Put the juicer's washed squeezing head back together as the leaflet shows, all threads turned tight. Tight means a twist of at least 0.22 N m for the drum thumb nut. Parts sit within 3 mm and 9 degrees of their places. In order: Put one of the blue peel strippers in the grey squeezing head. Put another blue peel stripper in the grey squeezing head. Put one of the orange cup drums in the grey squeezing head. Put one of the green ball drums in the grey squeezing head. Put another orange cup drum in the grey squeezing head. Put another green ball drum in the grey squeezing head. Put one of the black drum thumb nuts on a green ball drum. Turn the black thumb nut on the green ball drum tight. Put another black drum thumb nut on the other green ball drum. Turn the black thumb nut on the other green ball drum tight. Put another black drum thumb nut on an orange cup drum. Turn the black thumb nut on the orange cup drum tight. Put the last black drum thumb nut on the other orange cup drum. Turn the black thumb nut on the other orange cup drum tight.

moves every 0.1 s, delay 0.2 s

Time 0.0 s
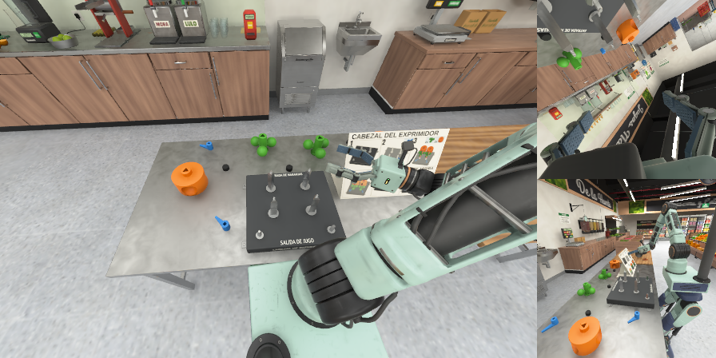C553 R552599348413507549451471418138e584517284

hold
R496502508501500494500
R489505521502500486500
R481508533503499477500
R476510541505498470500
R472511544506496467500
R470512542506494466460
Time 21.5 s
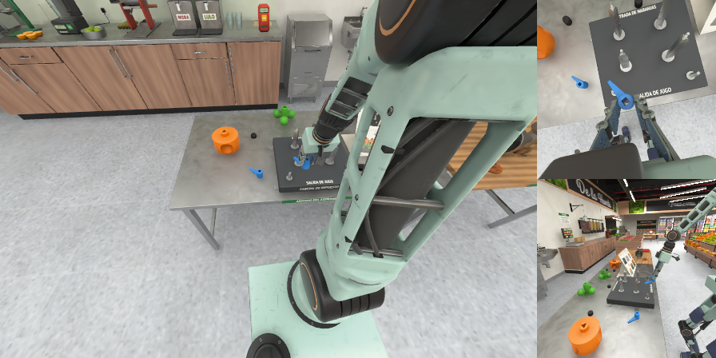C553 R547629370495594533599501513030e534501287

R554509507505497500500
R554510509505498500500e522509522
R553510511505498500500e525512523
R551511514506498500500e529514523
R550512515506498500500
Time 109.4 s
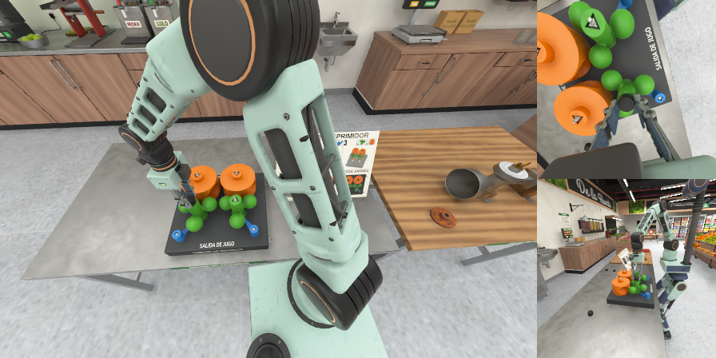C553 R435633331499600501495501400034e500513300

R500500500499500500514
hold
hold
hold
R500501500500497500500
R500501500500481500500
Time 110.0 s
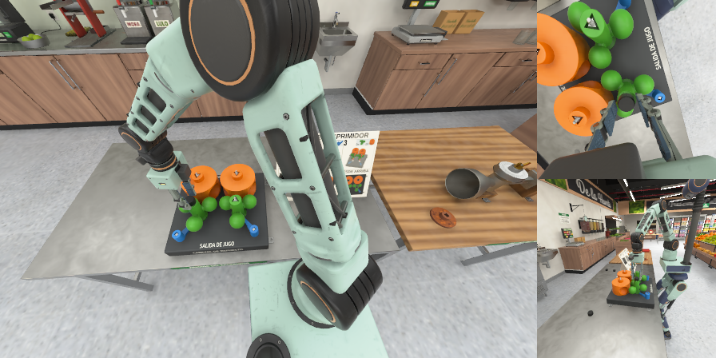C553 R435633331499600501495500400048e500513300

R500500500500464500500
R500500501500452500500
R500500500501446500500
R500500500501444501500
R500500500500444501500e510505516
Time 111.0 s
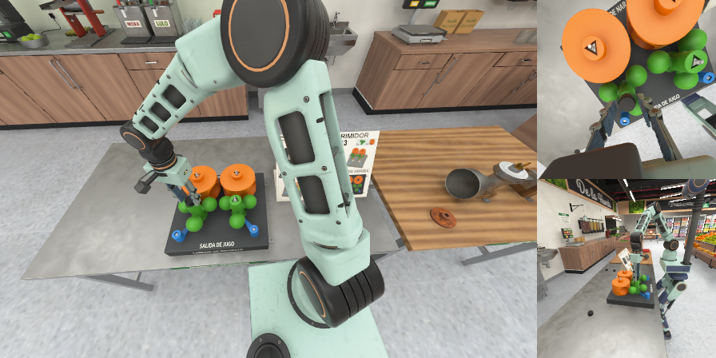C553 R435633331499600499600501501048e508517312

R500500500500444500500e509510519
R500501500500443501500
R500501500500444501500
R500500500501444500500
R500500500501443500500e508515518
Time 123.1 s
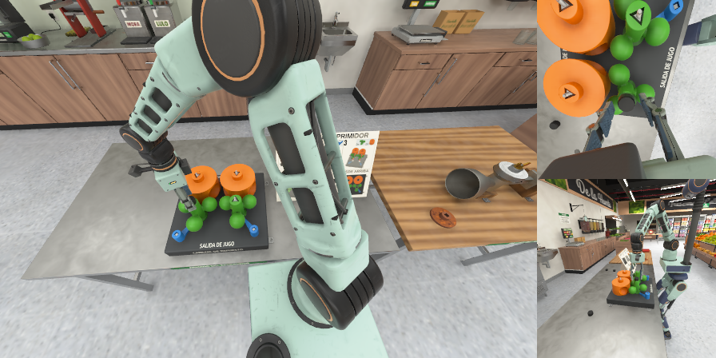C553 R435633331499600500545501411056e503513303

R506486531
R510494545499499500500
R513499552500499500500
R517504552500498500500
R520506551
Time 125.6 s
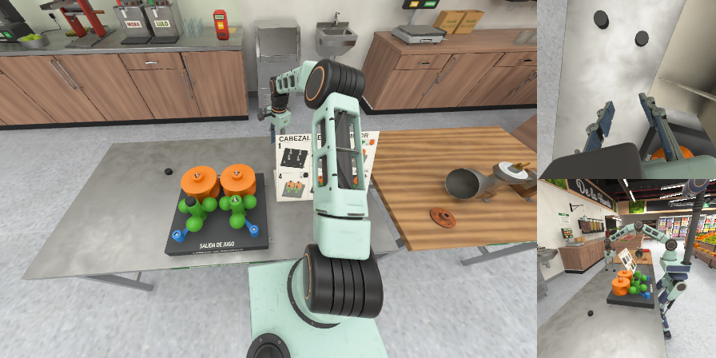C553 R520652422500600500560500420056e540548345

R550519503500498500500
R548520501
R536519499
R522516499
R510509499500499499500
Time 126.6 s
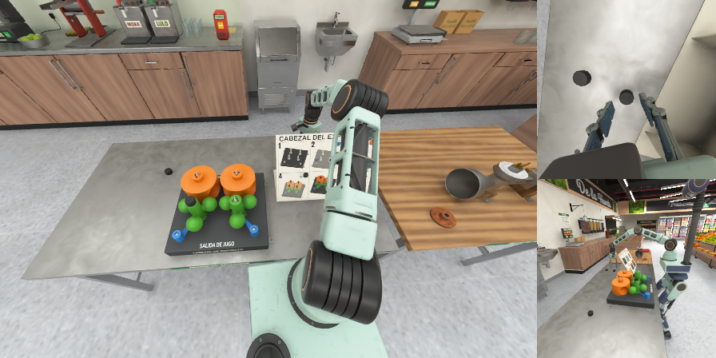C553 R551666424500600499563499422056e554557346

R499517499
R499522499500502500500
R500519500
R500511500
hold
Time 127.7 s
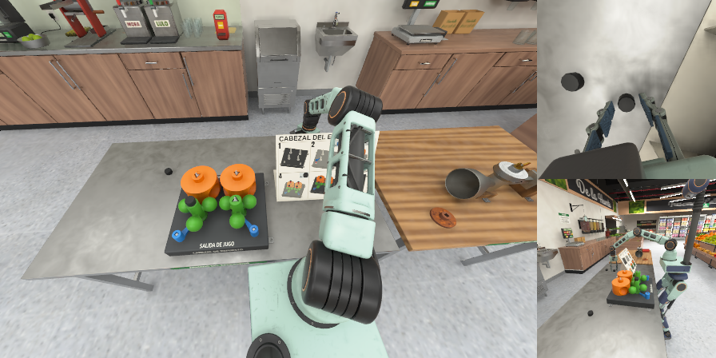C553 R550674424500600500560500420051e554561348

R500500500500500500465
hold
hold
hold
R500484500500498500500
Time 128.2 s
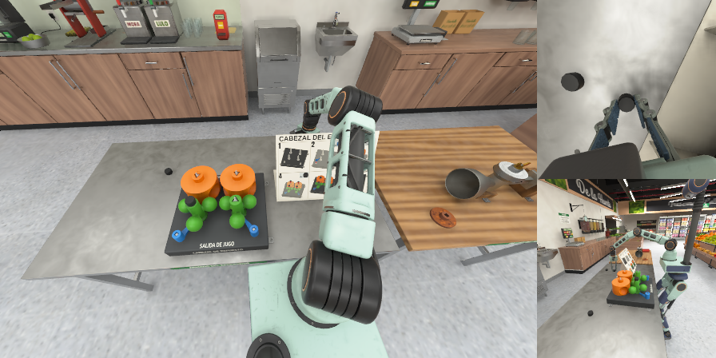C553 R550674424500600500560500420034e554561348

R499467501500494500500
R493452501500486500500e502477491
R486448502500478500500e500478491
R478447503500473500500e495480493
R470449504499470500500
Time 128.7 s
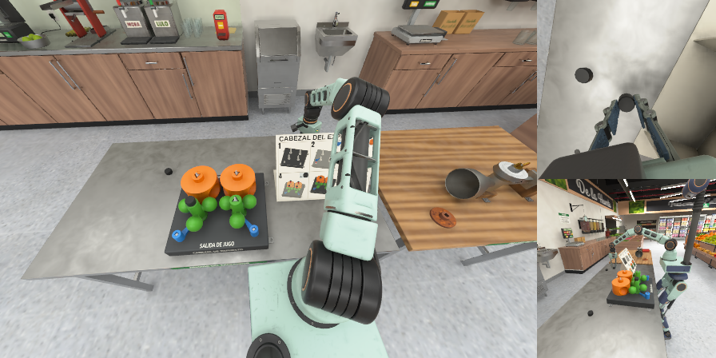C553 R548659424500600501572500430034e554552344

R464454503499468500500
R459459502500466500500
R458464500500466500500
R456466499500466500500
R456470496500466500500
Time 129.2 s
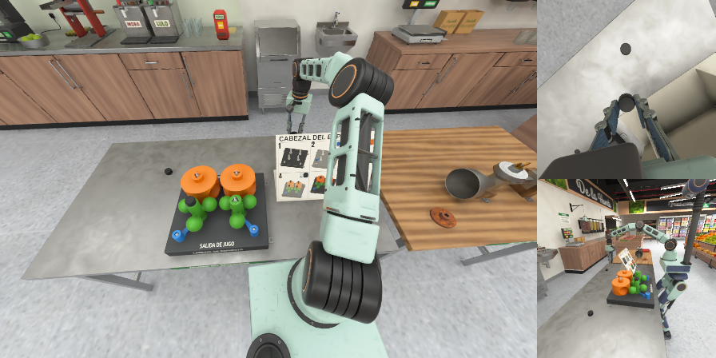C553 R530634426501600501598500482034e546544342

R457473494500466500500
R457476491500466500500
R458477490500466500500
R459478486500465500500e487495498
R460480483499465500500e489495497
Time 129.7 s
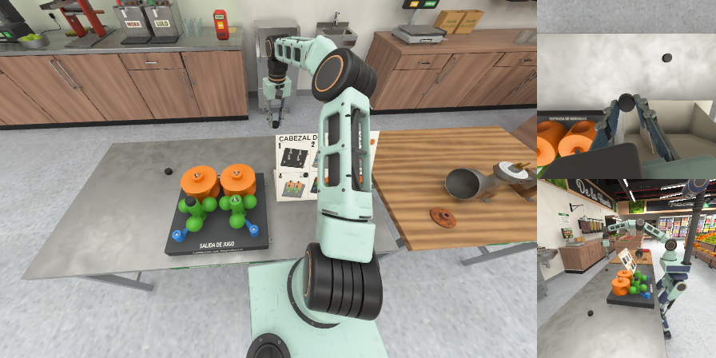C553 R507619423501600501589499545034e537540340

R462483480499466500500e490492494
R463484476500466500500e492488492
R465485472500466500500
R468486469500466500500
R470488465499466500500
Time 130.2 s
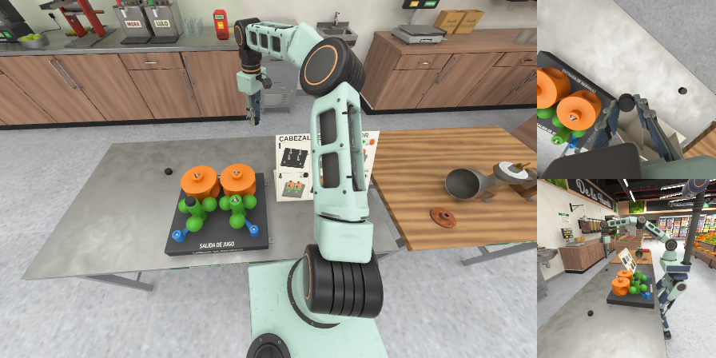C553 R486609412501600501543499590034e532535337

R474490462499466500500
R479493458499466501500
R483495455499466501500e512484485
R486496452499466500500e514485485
R490499451499466500500
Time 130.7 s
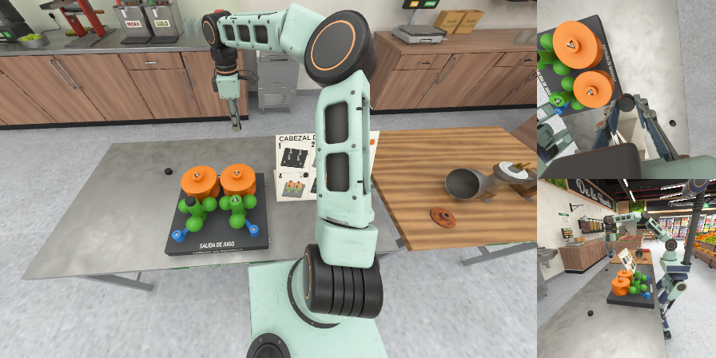C553 R472603391501600501479499598034e534525328

R494502449499466500500
R498505447499466500500
R502509445499466500500
R506513445499467500500e521491483
R509519446499468500500e521495488
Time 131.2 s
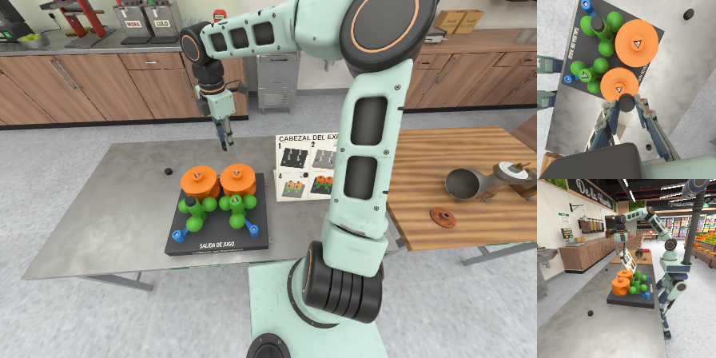C553 R468605363501600501424500565034e542517318

R511526449499470500500e519498492
R511535459499473500500e514504501
R509541469499476500500e509509510
R505537483499484500500
R502528493499492500500
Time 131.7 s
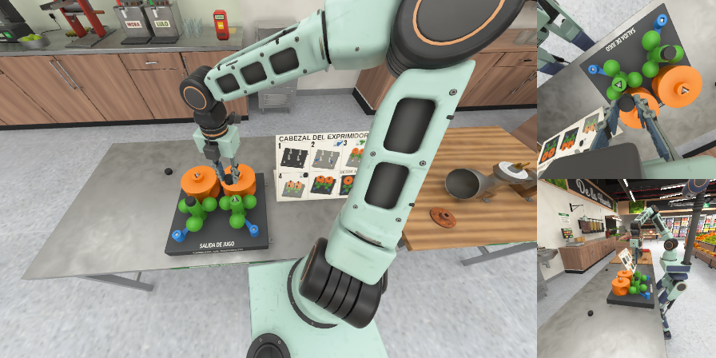C553 R473619337501600501401501515034e551516315

R501515499
hold
R500500500
hold
hold
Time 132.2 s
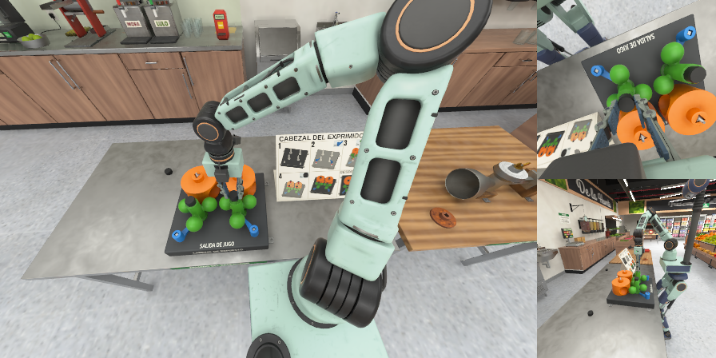C553 R474629334501600500400501503034e550519319

hold
hold
R501503501
R501506501500499500500
R500508500
R500507500
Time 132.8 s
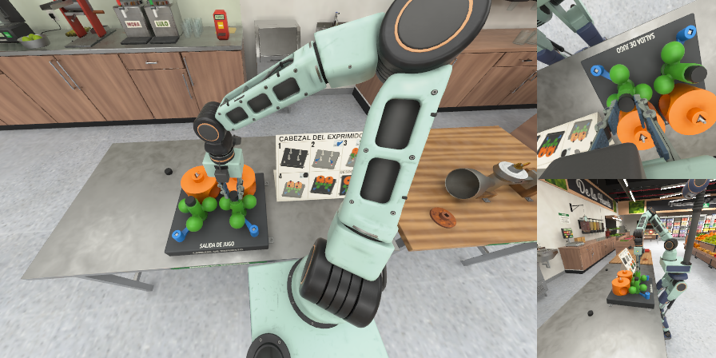C553 R474631334501600500400501503034e550519319

R500504500
hold
hold
R500503500
R500505500500503500500
R500504500500519500500
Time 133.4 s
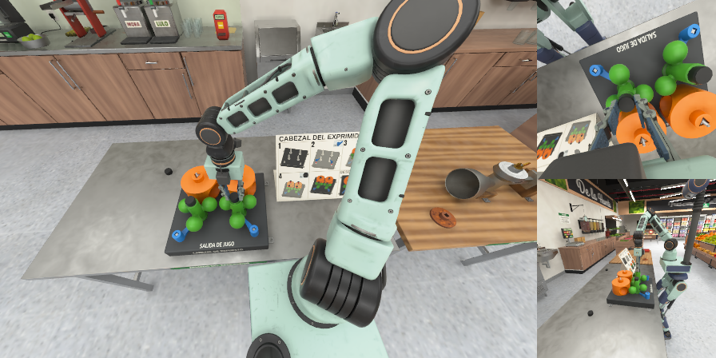C553 R474633334501600500400501502034e549520320

R500502500500538500500
R500502500500551500500
R500502500500557500500
R500502500500559500500e482486480
R500502500499559500500
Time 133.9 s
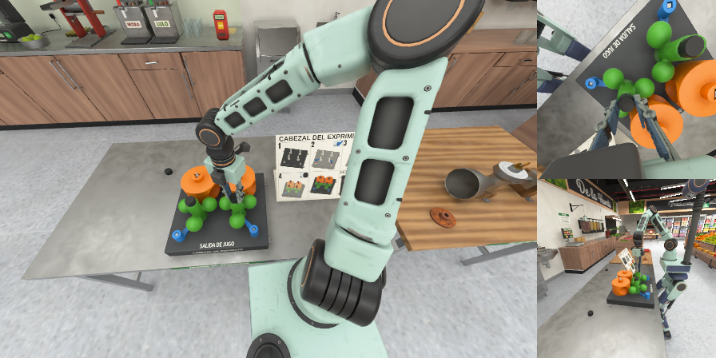C553 R474634334501600500418501557033e542513313

R500502500499559500500
R500502500499559500500
R499502500499560500500
R499502500499560500500
R499502500499559500500
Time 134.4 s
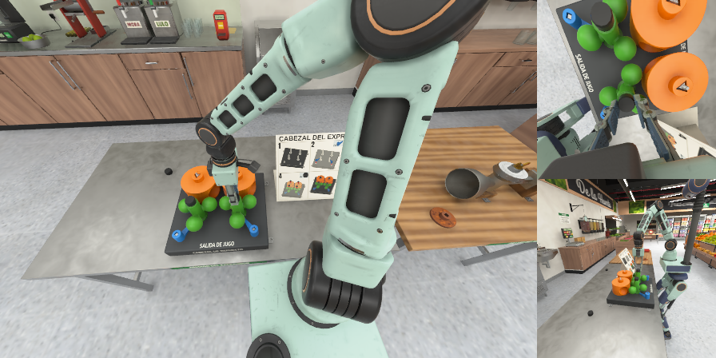C553 R475633334500600500514500599033e533507302

R499502500499559500500e490497492
R499502500499559501500
R499502500499560501500
R499502500499560501500
R499502501499559501500
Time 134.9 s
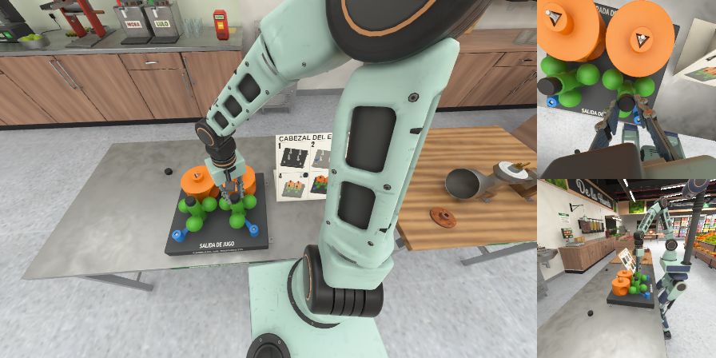C553 R474633334500600500594500533033e527504295

R499502501499559501500
R499502501500560501500
R499502501500559501500
R499502501500559501500
R499502501500560501500e496500497
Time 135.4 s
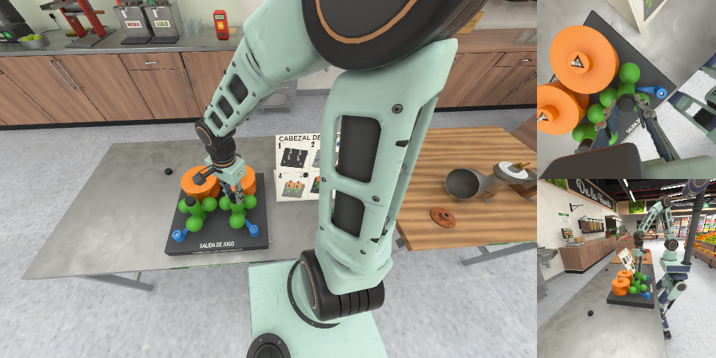C553 R474633334500600500572501431033e522503292

R499502501500558501500
R499502501500549500500
R499502501500538500500
R499502501500522501500
hold
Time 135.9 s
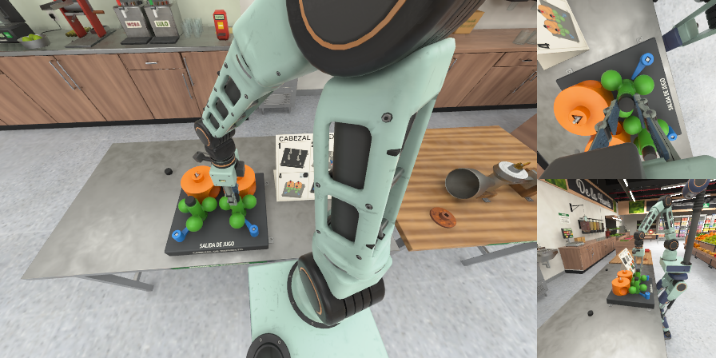C553 R474633334500600501481501402033e520503290

hold
R499502501500500500514
hold
hold
hold
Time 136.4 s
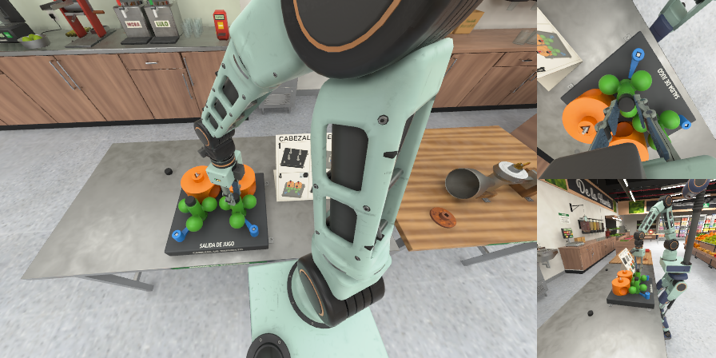C553 R474634334500600501469501405037e520503290

R500500499500497501500
R500499500500482500500
R500499500500464500500
R500499500501452500500
R501500499501446500500
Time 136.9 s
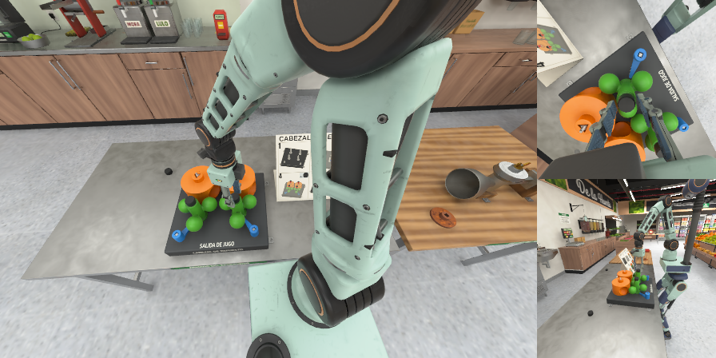C553 R474634334500600501487501401048e520503290

R500500500500444500500
R500500500500444500500e508502508
R500500500500444500500
R501500500500444500500
R500500501501444500500
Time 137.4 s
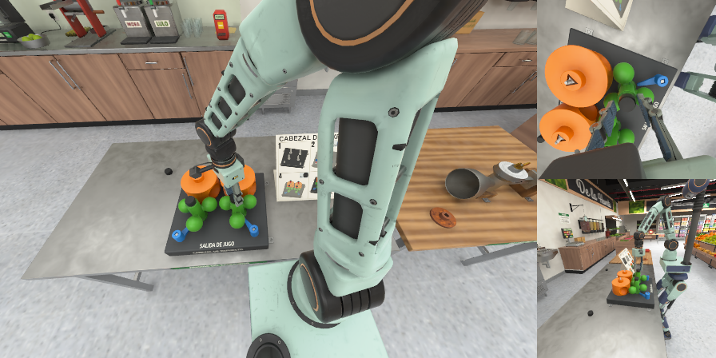C553 R474634334499600501577501437048e524504293

R500500500501444500500
R500500499500444500500
R500500500500443500500
R500500501500444500500e511504513
R500501500500444500500
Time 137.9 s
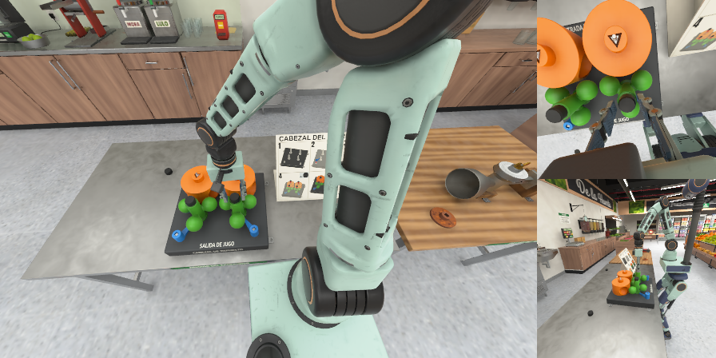C553 R474633334499600500593501537048e528505296

R500501500501444500500
R500500500501444500500
R500500500500444500500e515508516
R500500500500445500500
R500500500501445500500
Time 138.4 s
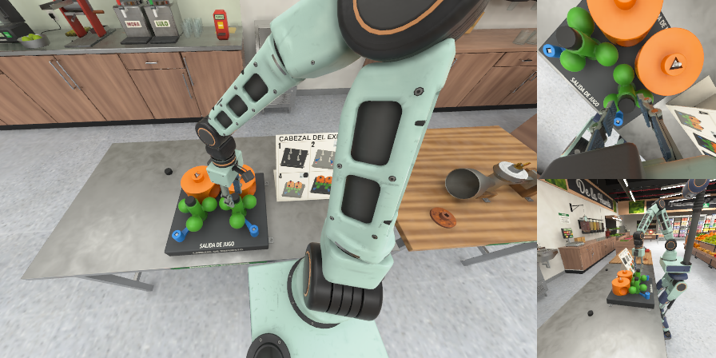C553 R474634334500600499513501599048e534508304

R500500499501444500500e517511520
R500501500500444500500
R501501501500445500500
R500500500501444500500
R500500499501445500500
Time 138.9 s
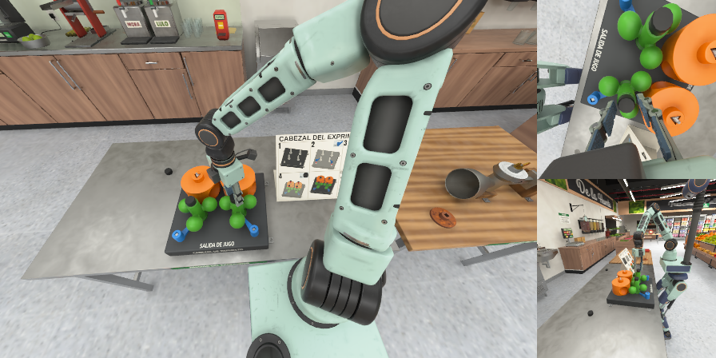C553 R474634334501600499421501561048e543515314

R500500500500453500500
R500500500500464500460e512516516
R500500500500480500460
R500501500500493500460
R500500500500500500460
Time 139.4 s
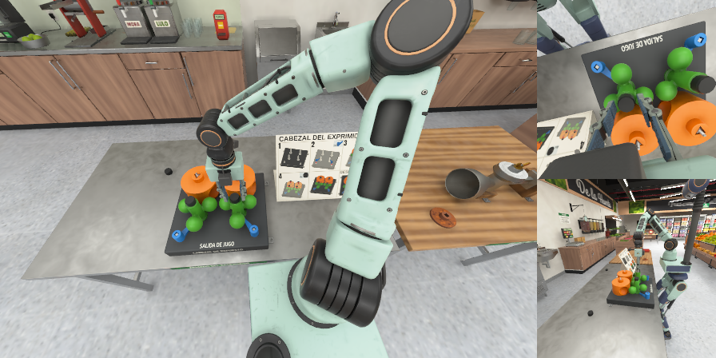C553 R474634334501600500402501481045e550522323

hold
hold
R500500500500503500500
R500500500500519500500
R500500500500537500500
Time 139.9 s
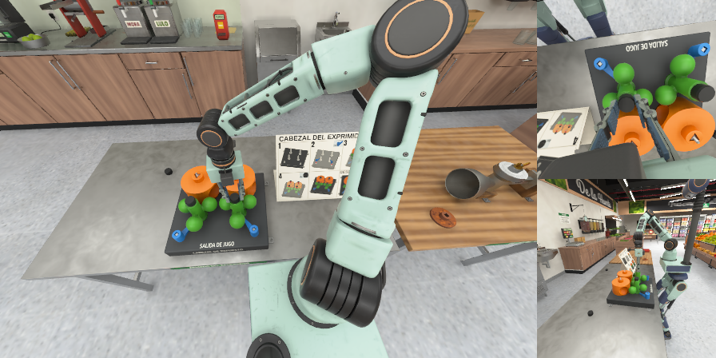C553 R474634334501600500402501480035e550522323

R499500500500548500500
R499500500500554500500
R499500500499556500500
R499500500499556500500e483487482
R499500500499556500500
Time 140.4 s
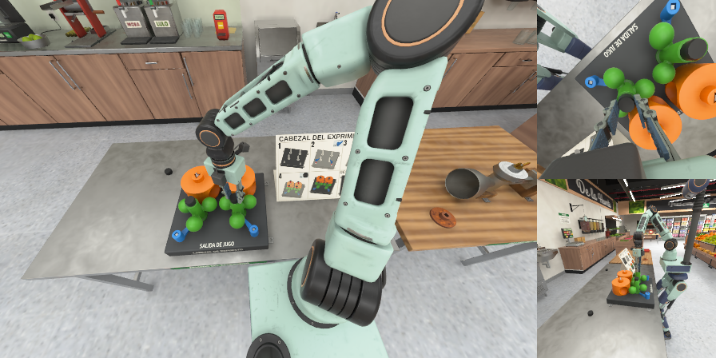C553 R474634334501600500416501555035e542513312

R499500500499556500500
R499500500499555500500
R498500500499556500500
R498500500499557500500
R498500501499556500500e490497491
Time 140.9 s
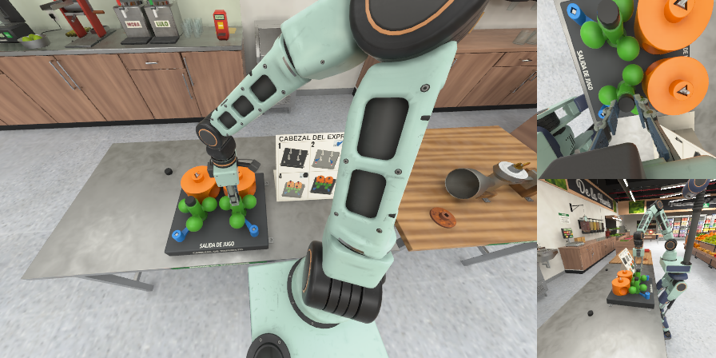C553 R475634334500600500506500600035e533507302

R498500501498557501500
R498500501499557501500
R498500501499556501500
R499500501499555501500
R499500501499556501500
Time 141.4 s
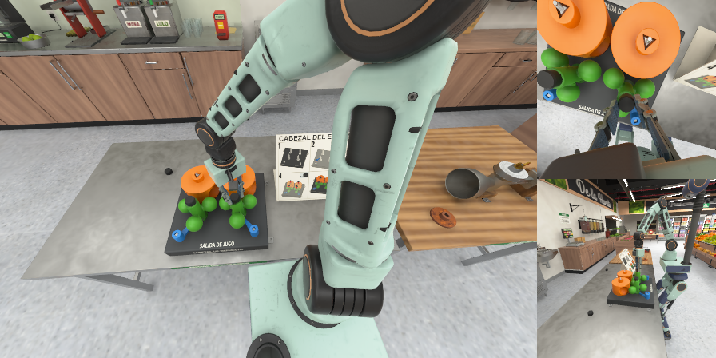C553 R474634334500600500590500543035e527505296

R499500501500556502500
R499500501500556501500
R499500501500556501500
R499500501500556501500
R500500501500556501500e498498496
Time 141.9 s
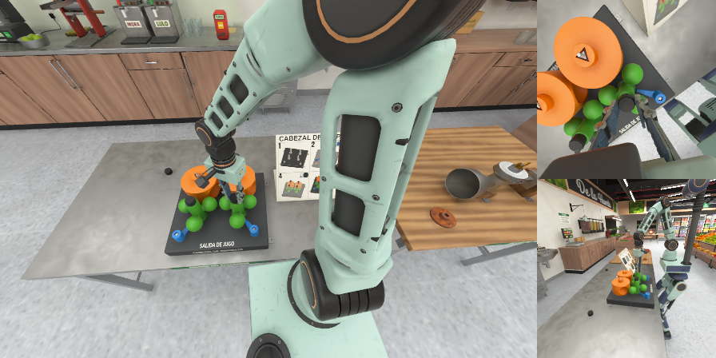C553 R474634334500600500582500443035e523504292

R500500501500557501500
R500500501500555501500
R500500501500547500500
R500500501500536500500
R500500501500521500500
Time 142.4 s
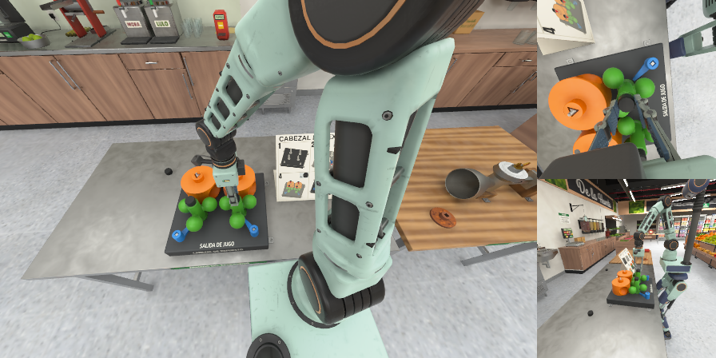C553 R474634334499600501494501400035e520503290

hold
hold
hold
R500500501500500500513
hold
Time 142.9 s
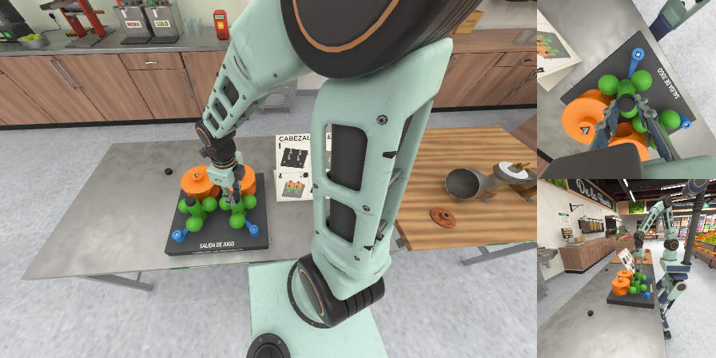C553 R474634334499600501468501405035e520503289

hold
hold
hold
hold
R500500499500489500500
R500500499500472500500
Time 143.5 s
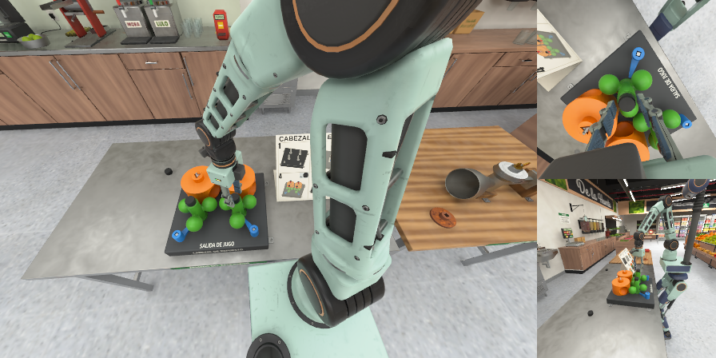C553 R474634334499600501468501405048e520503289

R500500500501457500500
R500500500501449500500
R500500500500445500500
R500500500500443500500
R500500500501444500500e508502508
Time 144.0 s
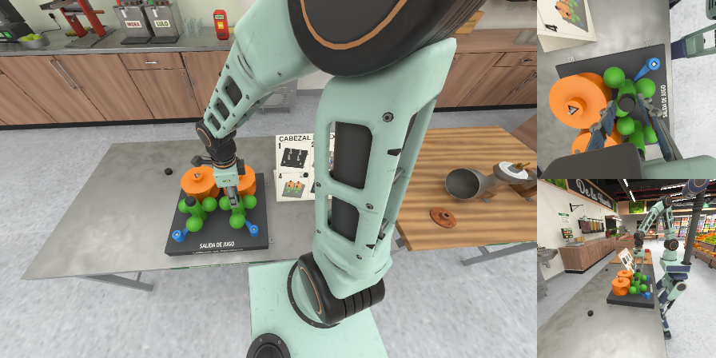C553 R474634334499600501535501406048e522503291

R500500500501444500500
R500500500500443500500
R499500500500444500500
R500500500501444500500
R501500500501444500500
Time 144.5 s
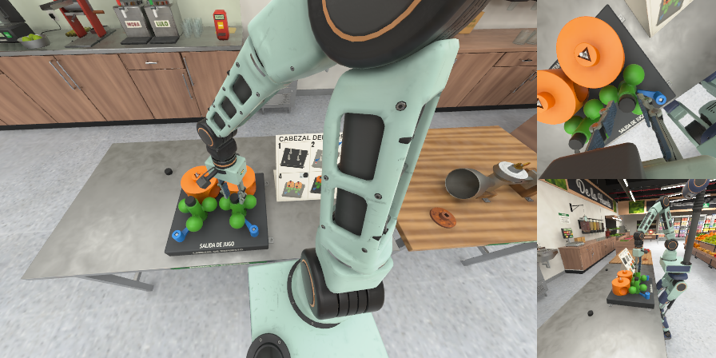C553 R474634334499600500599501485048e526504295

R501500500500444500500
R500501500500444500500e511505513
R500501500501443500500
R500500500501444500500
R500500500500445500500
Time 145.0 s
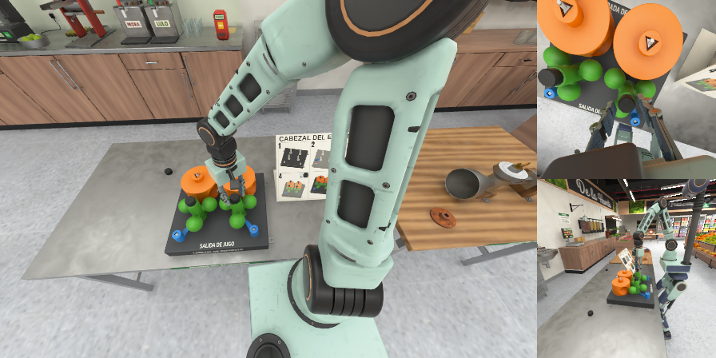C553 R474634334499600499562501579048e531506300

R500500500500444500500e515509518
R500500500501444500500
R500500500501444500500
R500500499501444500500
R500500500500444500500e518515522
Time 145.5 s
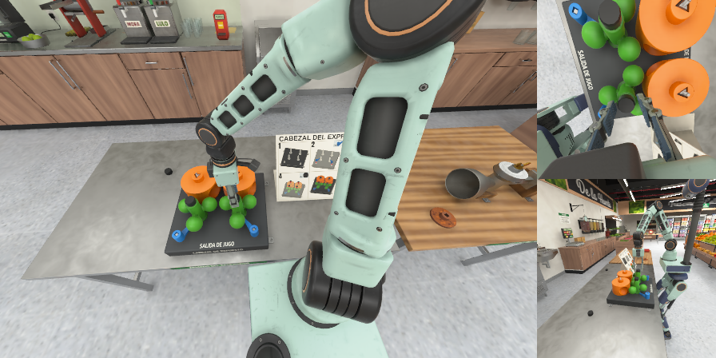C553 R474634334500600499463500593048e538510308

R500501500500444499500
R500501501501444500500
R500500500501448500500
R501500500500458500500
R500500500500472500460e510513513
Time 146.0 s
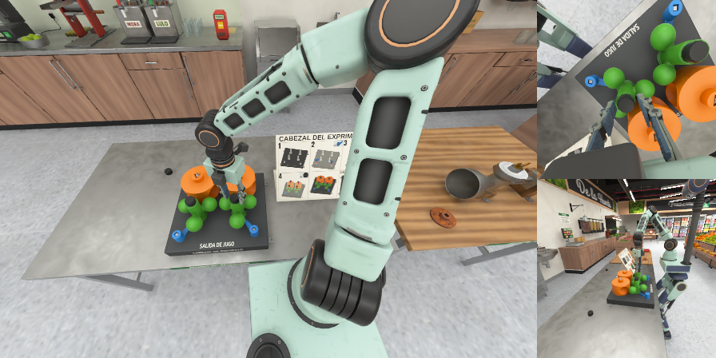C553 R474634334501600501401501513048e547519319

R499500500500487500460
R500500499500497500460
R500500500500501500463
R500500500500501500500
hold
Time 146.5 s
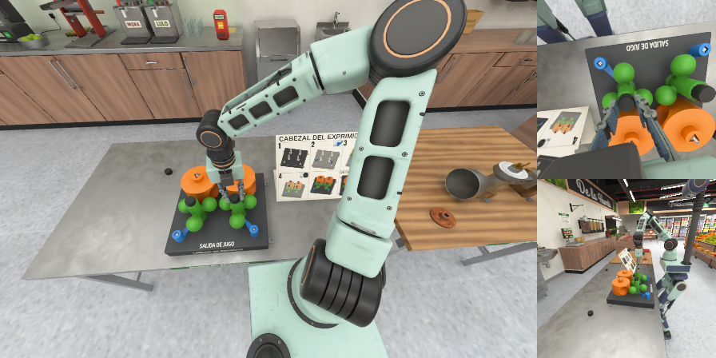C553 R474634334501600501402501479034e550522323

R500500500500510500500
R500500500500528500500
R500501499499544500500
R499501499499552500500
R499501499499555500500
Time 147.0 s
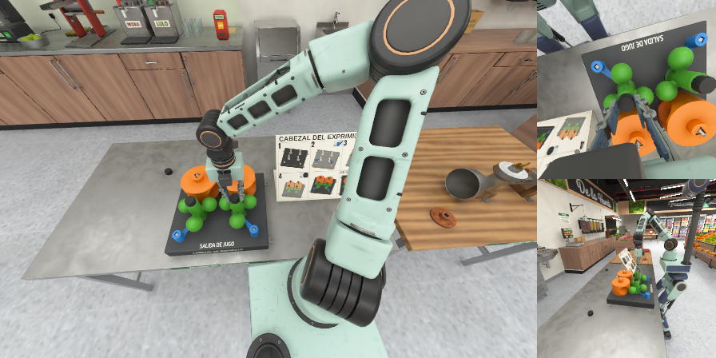C553 R474634334501600501400501507034e546518319

R499500499500555500500
R499500500500556500500e484487481
R498500500499557500500
R498500500499557500500
R498500500499555500500
